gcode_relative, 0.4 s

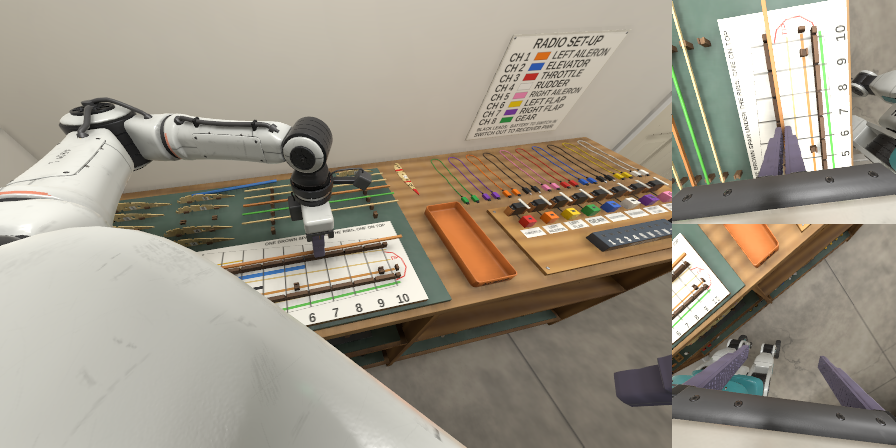R 297 -225 269, 0 0 -100, 0 -100 0, 128. L 357 244 81, 0 0 -100, -69 -72 -1, 5. Base. Head 34 49. Camera 134 44 505, 55 37 -75, 56 -83 0

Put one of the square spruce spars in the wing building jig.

T2 G91 G1 X-54.6 Y-17.6 Z-12.8 A0.0 B0.0 C0.0 S0.3
